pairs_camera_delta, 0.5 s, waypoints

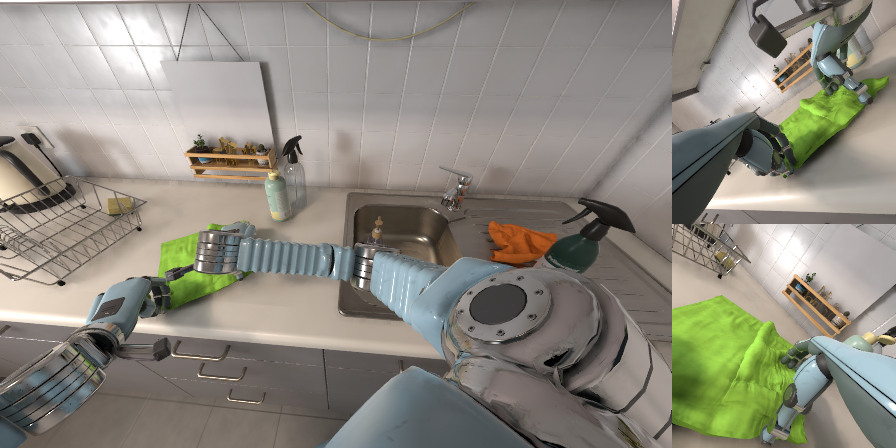R -262 88 611, -1 75 66, -30 -63 72, 108, tips 16 24 126, 24 156 127, 6 157 127, -12 156 123, -27 154 104. L -389 178 497, -8 62 78, 37 75 -55, 0, tips 16 -79 126, 25 -89 127, 7 -90 127, -11 -90 122, -28 -93 106. Camera 481, 0 -76 -65

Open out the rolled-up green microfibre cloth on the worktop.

R: position x=+1 y=+3 z=+3 rotation rx=+0.1 ry=+0.1 rz=+0.0 thumb thumb_x=+0 thumb_y=-2 thumb_z=+0 index index_x=+1 index_y=-1 index_z=+0 middle middle_x=+0 middle_y=-3 middle_z=+1 ring ring_x=+0 ring_y=+0 ring_z=+0 little little_x=+0 little_y=+2 little_z=-1 | L: position x=+0 y=+0 z=+0 grip=+25 thumb thumb_x=+0 thumb_y=+10 thumb_z=+0 index index_x=+0 index_y=-23 index_z=+0 middle middle_x=-1 middle_y=-21 middle_z=+0 ring ring_x=+0 ring_y=-22 ring_z=+0 little little_x=+0 little_y=-22 little_z=+0
